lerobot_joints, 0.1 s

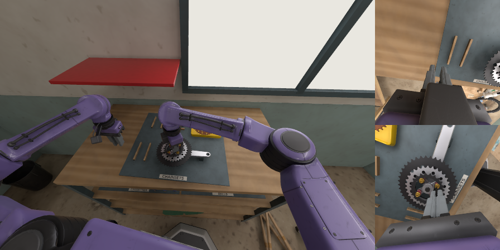R joints 97 -7 88 75 -49 -108 -11, 429 144 114, 0 0 -100, -79 -61 0, 4. L joints 95 92 91 120 -47 -118 75, 398 406 123, 0 0 -100, 13 -99 0, 16. Torso joints 729. Base. Head 13 46. Camera 129 18 597, 68 15 -72, 22 -98 0
{"right_j1.pos": 96.5, "right_j2.pos": -6.7, "right_j3.pos": 87.8, "right_j4.pos": 75.4, "right_j5.pos": -48.7, "right_j6.pos": -107.8, "right_j7.pos": -11.5, "right_grip.pos": 4, "left_j1.pos": 95.4, "left_j2.pos": 91.7, "left_j3.pos": 91.0, "left_j4.pos": 119.7, "left_j5.pos": -47.3, "left_j6.pos": -117.8, "left_j7.pos": 75.4, "left_grip.pos": 17, "t1.pos": 729.2, "forward.pos": 0.0, "left.pos": 0.0, "turn_left.pos": 0.0, "pan.pos": 12.6, "tilt.pos": 45.8}

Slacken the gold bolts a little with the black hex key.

{"right_j1.pos": 96.3, "right_j2.pos": -6.0, "right_j3.pos": 87.5, "right_j4.pos": 76.5, "right_j5.pos": -49.1, "right_j6.pos": -107.3, "right_j7.pos": -11.4, "right_grip.pos": 0, "left_j1.pos": 95.4, "left_j2.pos": 91.7, "left_j3.pos": 91.0, "left_j4.pos": 119.7, "left_j5.pos": -47.3, "left_j6.pos": -117.8, "left_j7.pos": 75.4, "left_grip.pos": 17, "t1.pos": 729.3, "forward.pos": 0.0, "left.pos": 0.0, "turn_left.pos": 0.0, "pan.pos": 12.5, "tilt.pos": 45.9}
